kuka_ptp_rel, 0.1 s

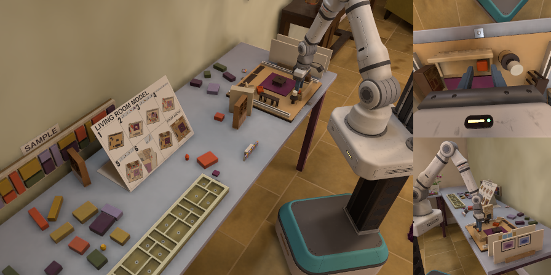R joints 76 39 121 -1 20 -32, 164 -431 55, 0 0 -100, 69 72 0, 38. Torso joints 572. Base. Camera 887 983 1102, -13 -72 -68, -99 16 1

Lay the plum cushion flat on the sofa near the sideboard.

PTP_REL {A1 -0.79, A2 -3.01, A3 0.62, A4 0.03, A5 2.37, A6 0.00}
GRIP(50.2)
